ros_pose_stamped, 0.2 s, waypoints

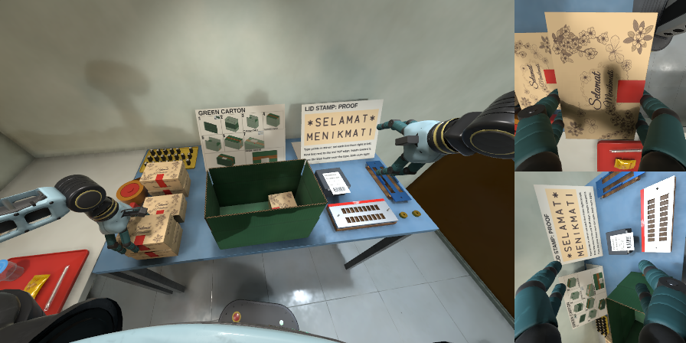R 497 -299 372, 64 4 -77, -76 -4 -64, 104, tips 18 -60 131, 19 60 131, -19 60 131, -19 -60 131. L 306 418 131, 1 0 -100, -98 -21 -1, 95, tips 18 55 133, 19 -56 133, -19 -56 133, -19 55 133. Base. Head 6 49. Camera 129 7 670, 66 6 -75, 10 -100 0
right_pose: {position: {x: 0.4971, y: -0.2987, z: 0.3722}, orientation: {x: -0.681, y: 0.647, z: -0.235, w: 0.249}}
right_gripper: {position: 0.1041}
right_thumb: {thumb_x: 0.0184, thumb_y: -0.0603, thumb_z: 0.1311}
right_index: {index_x: 0.0186, index_y: 0.0600, index_z: 0.1309}
right_middle: {middle_x: -0.0186, middle_y: 0.0603, middle_z: 0.1309}
right_ring: {ring_x: -0.0186, ring_y: -0.0597, ring_z: 0.1315}
left_pose: {position: {x: 0.3065, y: 0.4183, z: 0.1307}, orientation: {x: -0.779, y: 0.627, z: -0.002, w: 0.001}}
left_gripper: {position: 0.0946}
left_thumb: {thumb_x: 0.0184, thumb_y: 0.0549, thumb_z: 0.1327}
left_index: {index_x: 0.0186, index_y: -0.0559, index_z: 0.1325}
left_middle: {middle_x: -0.0186, middle_y: -0.0560, middle_z: 0.1327}
left_ring: {ring_x: -0.0186, ring_y: 0.0548, ring_z: 0.1325}
base: {forward: 0.0000, left: 0.0000, turn_left: 0.000}
head: {pan: 0.098, tilt: 0.851}

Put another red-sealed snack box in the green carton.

right_pose: {position: {x: 0.4972, y: -0.2982, z: 0.3723}, orientation: {x: -0.681, y: 0.647, z: -0.235, w: 0.249}}
right_gripper: {position: 0.1038}
right_index: {index_x: 0.0186, index_y: 0.0602, index_z: 0.1316}
right_middle: {middle_x: -0.0186, middle_y: 0.0605, middle_z: 0.1317}
right_ring: {ring_x: -0.0186, ring_y: -0.0600, ring_z: 0.1314}
left_pose: {position: {x: 0.3066, y: 0.4173, z: 0.1433}, orientation: {x: -0.779, y: 0.627, z: -0.002, w: 0.000}}
left_gripper: {position: 0.0796}
left_thumb: {thumb_x: 0.0184, thumb_y: 0.0388, thumb_z: 0.1346}
left_index: {index_x: 0.0186, index_y: -0.0260, index_z: 0.1345}
left_middle: {middle_x: -0.0186, middle_y: -0.0265, middle_z: 0.1346}
left_ring: {ring_x: -0.0186, ring_y: 0.0245, ring_z: 0.1335}
base: {forward: -0.0001, left: -0.0001, turn_left: 0.000}
head: {pan: 0.101, tilt: 0.851}
